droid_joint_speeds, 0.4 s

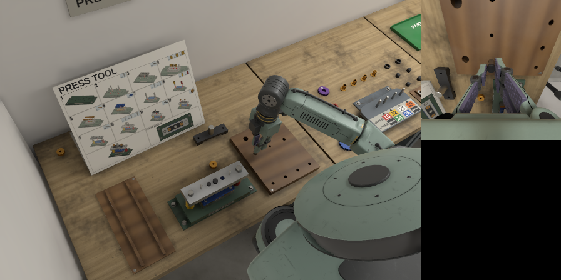R joints 103 104 -71 123 113 -97 -57, 516 -229 935, 0 0 -100, -99 16 0, 16. Torso joints 603. Base. Camera 135 382 1931, 40 -41 -82, -65 -76 6

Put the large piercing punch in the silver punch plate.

[-0.03, 0.19, 0.28, -0.10, 0.31, -0.14, 0.07, 1.00, 0.001, 0.000, 0.000, 0.000]
